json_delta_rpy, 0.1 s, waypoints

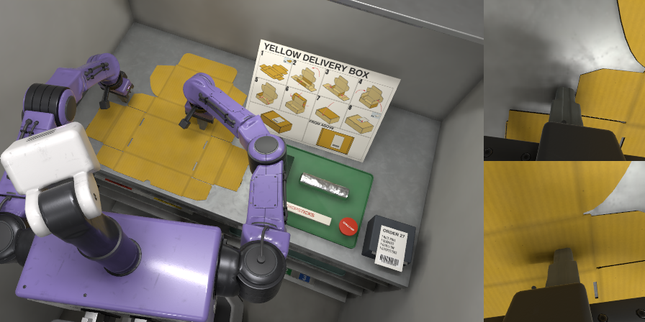R 590 -26 15, 0 0 -100, -24 -97 0, 0. L 658 258 15, 16 -4 -99, -24 -97 0, 0. Base. Camera -74 -209 1186, 42 3 -91, 13 -99 3

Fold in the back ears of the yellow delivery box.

{"right": {"position": {"x": 0.0, "y": -0.1, "z": -7.9}, "rotation": {"roll": -0.3, "pitch": 0.2, "yaw": 0.0}}, "left": {"position": {"x": -1.0, "y": -8.2, "z": -4.0}, "rotation": {"roll": 0.0, "pitch": -0.1, "yaw": 0.0}}}
